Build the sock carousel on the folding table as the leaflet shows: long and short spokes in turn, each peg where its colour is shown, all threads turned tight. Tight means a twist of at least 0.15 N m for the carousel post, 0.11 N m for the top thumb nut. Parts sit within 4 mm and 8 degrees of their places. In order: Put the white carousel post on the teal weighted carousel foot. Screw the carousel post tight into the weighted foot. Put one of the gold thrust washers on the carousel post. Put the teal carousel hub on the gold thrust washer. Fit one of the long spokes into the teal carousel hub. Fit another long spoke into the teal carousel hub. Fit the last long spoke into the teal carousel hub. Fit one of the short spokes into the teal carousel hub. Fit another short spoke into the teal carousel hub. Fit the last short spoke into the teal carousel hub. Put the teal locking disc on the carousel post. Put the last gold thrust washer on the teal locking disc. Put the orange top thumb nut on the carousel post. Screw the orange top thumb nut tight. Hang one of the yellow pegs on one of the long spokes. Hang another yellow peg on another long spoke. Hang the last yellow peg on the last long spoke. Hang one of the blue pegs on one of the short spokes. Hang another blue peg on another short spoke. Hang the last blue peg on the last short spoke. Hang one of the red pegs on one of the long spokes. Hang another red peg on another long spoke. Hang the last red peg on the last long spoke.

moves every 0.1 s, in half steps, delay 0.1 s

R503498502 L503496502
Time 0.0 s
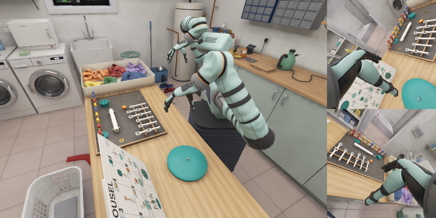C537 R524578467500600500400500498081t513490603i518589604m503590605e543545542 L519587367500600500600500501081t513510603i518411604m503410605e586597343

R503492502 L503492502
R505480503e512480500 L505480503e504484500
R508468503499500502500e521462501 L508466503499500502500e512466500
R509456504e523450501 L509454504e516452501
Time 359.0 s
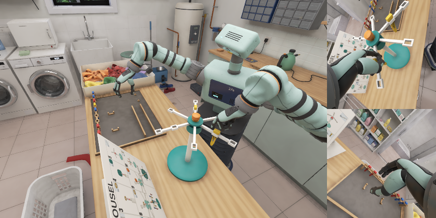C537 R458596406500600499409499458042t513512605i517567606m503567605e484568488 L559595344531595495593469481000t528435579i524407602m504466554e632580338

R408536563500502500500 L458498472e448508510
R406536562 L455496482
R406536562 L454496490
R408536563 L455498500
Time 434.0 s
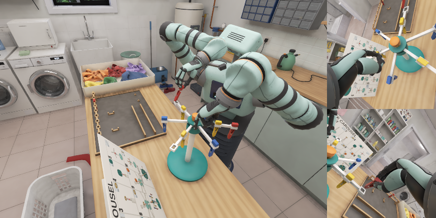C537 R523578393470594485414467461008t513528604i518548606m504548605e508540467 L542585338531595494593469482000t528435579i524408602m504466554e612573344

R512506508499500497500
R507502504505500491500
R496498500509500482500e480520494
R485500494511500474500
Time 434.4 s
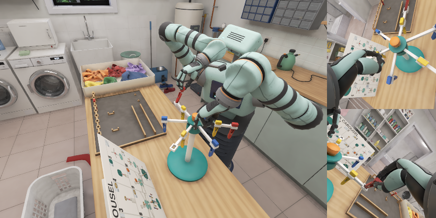C537 R524580394474595485413470461008t513528604i518548606m504548605e508540467 L542585338531595494593469482000t528435579i524408602m504466554e611573344

R477504493512500468500
R477508493512500468500
R480516494512500472500
R490526497506500483500
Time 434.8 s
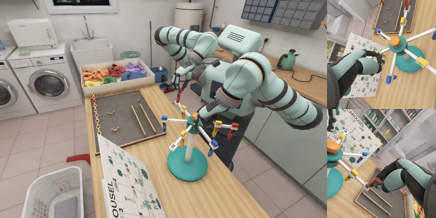C537 R521581393495600495409494459008t513528604i518548606m504548605e503546467 L542586338531595494593469482000t528435579i524408602m504466554e611573344

R500534500
R502540501
R501540503
R501530503
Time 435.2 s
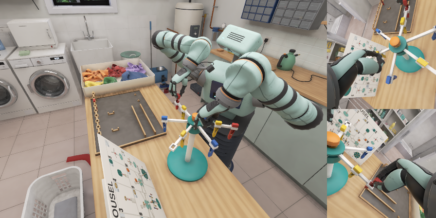C537 R519591392503600498409502459008t513528604i518548606m504548605e499551466 L542585338531595494593469482000t528435579i524408602m504466554e612573344

R499518502
R502508501
hold
hold
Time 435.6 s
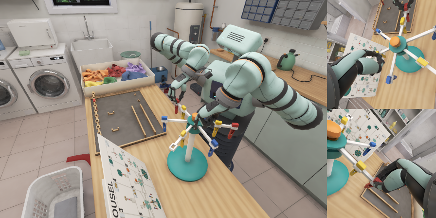C537 R519595392503600498409502459008t513528604i518548606m504548605e498552465 L542585338531595494593469482000t528435579i524408602m504466554e612573344

hold
Rt500505499i500496499m500498500 L529498513
R501492503t499500500i500499500m500499500 L559498526
R502466501t500499500i500501500m500501500 L576496544
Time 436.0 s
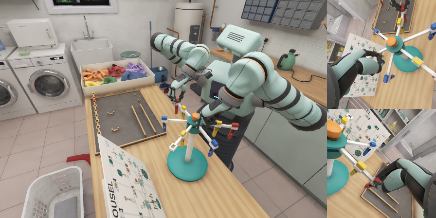C537 R519594392503600498409502459009t513527604i518548606m504549606e498552465 L547586341531595493593469482000t528435579i524408602m504466554e618573341

R494442499t500499500i500502500m500502500e506492501 L582498564
R456446498502500501500t500498500i500503500m500503500e490510506 L564510580
R412464495501500503500t500498500i500503500m500503500 L538524584503500499500
R386488498t500492500i500510500m500509500 L515538555e508524488
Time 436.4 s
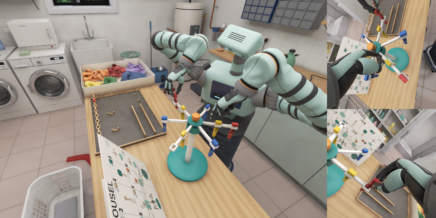C537 R513584391503600499409502459013t512525604i518550606m504551606e498551467 L560587355530595493594470482000t528435579i524408602m504466554e629573338

R378506505t500487500i500515500m500514500 L503544517
R382518520501500503500i500514500m500513500 L504528493
R389522537t500493500i500508499 L508508480
R399526556 L507498472
